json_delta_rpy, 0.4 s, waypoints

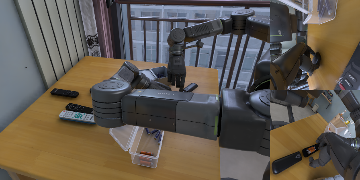R 426 -85 44, -9 10 -99, -59 80 14, 41, tips 16 9 117, 15 86 118, 6 43 74, -10 40 66, -21 38 59. L 430 6 13, -5 -65 -76, 100 -8 0, 17, tips 13 -26 124, 14 -70 125, 7 -45 62, -10 -43 55, -22 -42 51. Base. Camera 54 589 573, 56 -59 -58, -75 -66 -5

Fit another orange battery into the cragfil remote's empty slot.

{"right": {"position": {"x": 1.1, "y": 6.4, "z": 4.4}, "rotation": {"roll": 2.2, "pitch": 1.1, "yaw": -25.3}, "thumb": {"thumb_x": -0.1, "thumb_y": -0.1, "thumb_z": 0.0}, "index": {"index_x": 0.0, "index_y": -0.1, "index_z": 0.0}, "middle": {"middle_x": 0.0, "middle_y": 0.0, "middle_z": -0.3}, "ring": {"ring_x": 0.0, "ring_y": 0.0, "ring_z": 0.1}, "little": {"little_x": 0.5, "little_y": 0.3, "little_z": -0.1}}, "left": {"position": {"x": -0.9, "y": -2.1, "z": -6.1}, "rotation": {"roll": 0.2, "pitch": 0.0, "yaw": 0.1}, "grip": 0.02, "thumb": {"thumb_x": 7.5, "thumb_y": -38.2, "thumb_z": -17.0}, "index": {"index_x": 8.0, "index_y": 40.8, "index_z": -18.8}, "middle": {"middle_x": 0.0, "middle_y": 0.8, "middle_z": 0.6}, "ring": {"ring_x": -0.2, "ring_y": -0.2, "ring_z": -0.3}, "little": {"little_x": 0.4, "little_y": 0.0, "little_z": 0.2}}}
